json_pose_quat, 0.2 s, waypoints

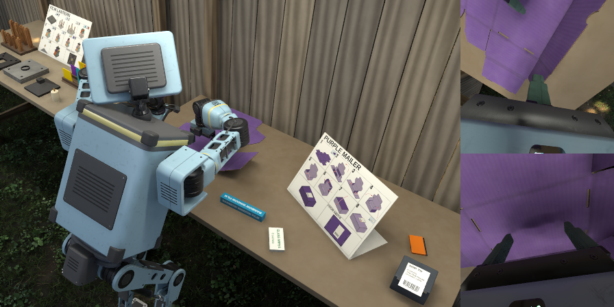R 539 48 41, -1 0 -100, -1 -100 0, 104. L 430 196 120, 15 2 -99, -95 -29 -15, 0. Base. Camera -785 -965 1324, 66 42 -62, 57 -82 4
{"right": {"position": [0.539, 0.048, 0.041], "rotation": [0.000, 1.000, -0.006, -0.003], "gripper": 0.104}, "left": {"position": [0.430, 0.196, 0.120], "rotation": [0.055, -0.800, 0.595, -0.056], "gripper": 0.000}, "base": [0.000, 0.000, 0.000]}

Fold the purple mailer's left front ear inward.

{"right": {"position": [0.539, 0.052, 0.017], "rotation": [-0.001, 1.000, -0.005, -0.001]}, "left": {"position": [0.403, 0.216, 0.103], "rotation": [0.061, -0.733, 0.675, -0.060]}}
